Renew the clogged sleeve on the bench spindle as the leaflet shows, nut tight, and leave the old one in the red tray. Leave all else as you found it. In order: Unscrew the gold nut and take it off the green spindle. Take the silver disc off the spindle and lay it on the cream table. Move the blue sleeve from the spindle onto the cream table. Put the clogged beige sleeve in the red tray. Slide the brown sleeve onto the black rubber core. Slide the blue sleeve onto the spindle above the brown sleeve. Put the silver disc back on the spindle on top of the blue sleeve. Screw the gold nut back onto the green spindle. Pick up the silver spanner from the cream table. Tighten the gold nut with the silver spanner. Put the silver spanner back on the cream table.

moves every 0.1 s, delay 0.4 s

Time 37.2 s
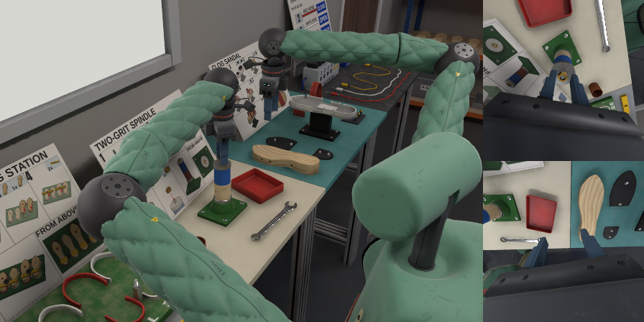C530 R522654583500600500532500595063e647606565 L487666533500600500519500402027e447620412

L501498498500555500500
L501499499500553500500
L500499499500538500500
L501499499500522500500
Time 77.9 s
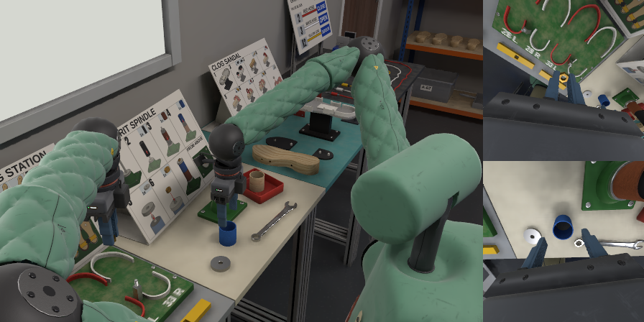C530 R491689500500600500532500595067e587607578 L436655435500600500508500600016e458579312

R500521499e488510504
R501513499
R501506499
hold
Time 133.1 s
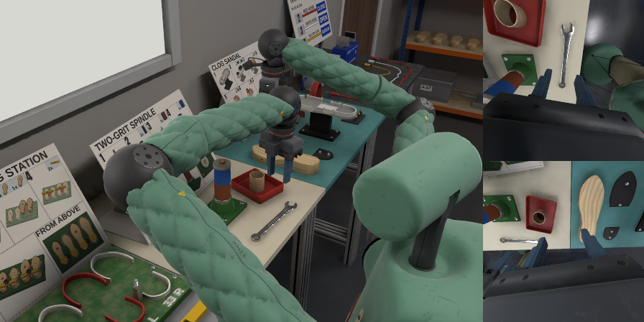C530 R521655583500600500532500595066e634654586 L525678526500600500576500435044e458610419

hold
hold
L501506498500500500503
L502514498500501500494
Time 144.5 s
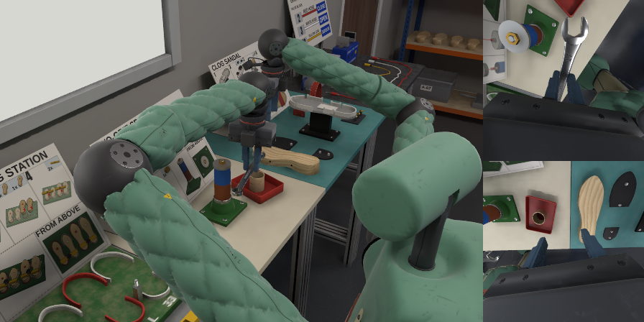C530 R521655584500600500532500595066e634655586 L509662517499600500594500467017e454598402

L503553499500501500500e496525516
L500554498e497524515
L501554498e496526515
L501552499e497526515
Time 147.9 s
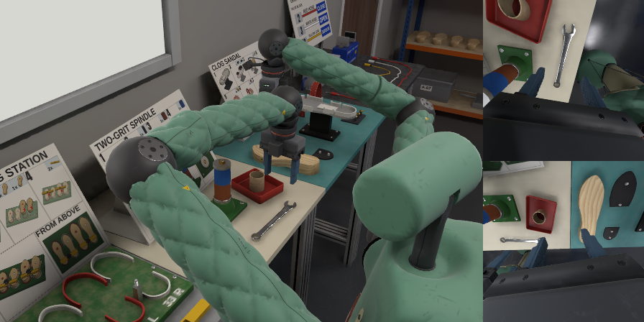C530 R521655583500600500532500595066e634655586 L526674525500600500583500444070e460605418

hold
hold
hold
hold
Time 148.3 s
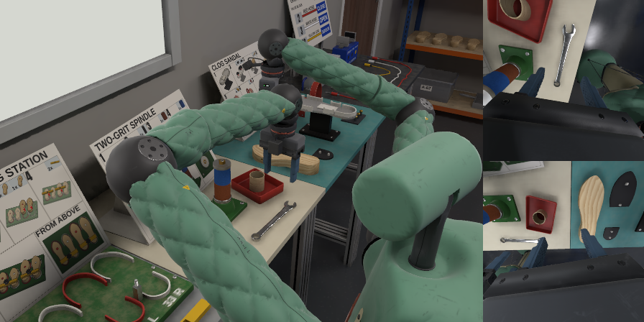C530 R521655583500600500532500595066e634655586 L526674526500600500583500444070e460605418

hold
hold
hold
hold
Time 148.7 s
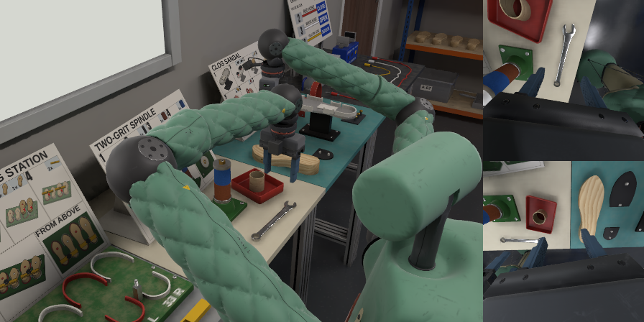C530 R521655583500600500532500595066e634655586 L526674525500600500583500444070e460605418

done
